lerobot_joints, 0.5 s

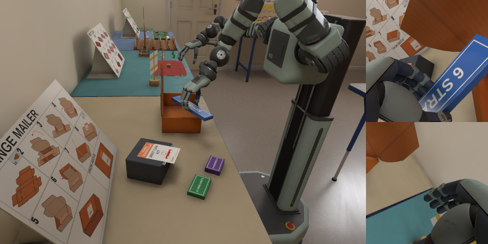R joints 150 100 39 129 48 9 -85, 449 -311 976, 28 13 -95, 88 37 30, 70, tips 12 -2 104, 18 80 105, 3 81 105, -11 81 103. L joints 134 3 37 120 56 11 42, 491 150 938, 6 2 -100, -87 -48 -6, 34, tips 13 -14 105, 17 -60 105, 3 -61 105, -10 -61 102. Torso joints 719. Base. Camera 608 929 1318, -10 -86 -50, -99 10 4
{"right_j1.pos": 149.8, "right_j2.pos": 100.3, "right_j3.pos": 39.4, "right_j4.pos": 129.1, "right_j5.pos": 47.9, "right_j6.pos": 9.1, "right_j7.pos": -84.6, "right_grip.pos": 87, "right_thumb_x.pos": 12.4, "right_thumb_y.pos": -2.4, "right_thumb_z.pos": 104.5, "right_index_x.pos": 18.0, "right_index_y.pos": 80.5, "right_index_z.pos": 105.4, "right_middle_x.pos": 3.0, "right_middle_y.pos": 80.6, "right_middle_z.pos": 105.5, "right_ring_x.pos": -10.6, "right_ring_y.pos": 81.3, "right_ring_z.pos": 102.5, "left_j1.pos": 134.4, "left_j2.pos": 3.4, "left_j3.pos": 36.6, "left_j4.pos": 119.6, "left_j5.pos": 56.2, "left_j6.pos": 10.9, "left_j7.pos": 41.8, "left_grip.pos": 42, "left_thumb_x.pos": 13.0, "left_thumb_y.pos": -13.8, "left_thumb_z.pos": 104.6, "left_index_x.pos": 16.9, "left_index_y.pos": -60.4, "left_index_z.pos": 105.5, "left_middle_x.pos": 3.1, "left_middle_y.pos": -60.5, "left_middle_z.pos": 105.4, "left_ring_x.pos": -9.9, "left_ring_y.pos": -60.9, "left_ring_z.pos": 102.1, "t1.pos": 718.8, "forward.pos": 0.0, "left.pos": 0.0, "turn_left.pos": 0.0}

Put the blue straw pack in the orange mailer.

{"right_j1.pos": 149.8, "right_j2.pos": 100.3, "right_j3.pos": 39.4, "right_j4.pos": 129.1, "right_j5.pos": 47.9, "right_j6.pos": 9.1, "right_j7.pos": -84.6, "right_grip.pos": 87, "right_thumb_x.pos": 12.5, "right_thumb_y.pos": -2.4, "right_thumb_z.pos": 104.5, "right_index_x.pos": 18.0, "right_index_y.pos": 80.6, "right_index_z.pos": 105.4, "right_middle_x.pos": 3.1, "right_middle_y.pos": 80.8, "right_middle_z.pos": 105.5, "right_ring_x.pos": -10.6, "right_ring_y.pos": 81.5, "right_ring_z.pos": 102.5, "left_j1.pos": 131.5, "left_j2.pos": -3.3, "left_j3.pos": 40.9, "left_j4.pos": 109.4, "left_j5.pos": 46.6, "left_j6.pos": 12.4, "left_j7.pos": 23.0, "left_grip.pos": 24, "left_thumb_x.pos": 13.8, "left_thumb_y.pos": -34.4, "left_thumb_z.pos": 100.4, "left_index_x.pos": 17.4, "left_index_y.pos": -48.8, "left_index_z.pos": 103.1, "left_middle_x.pos": 3.5, "left_middle_y.pos": -54.4, "left_middle_z.pos": 103.9, "left_ring_x.pos": -10.4, "left_ring_y.pos": -58.7, "left_ring_z.pos": 101.5, "t1.pos": 718.8, "forward.pos": 0.0, "left.pos": 0.1, "turn_left.pos": 0.0}
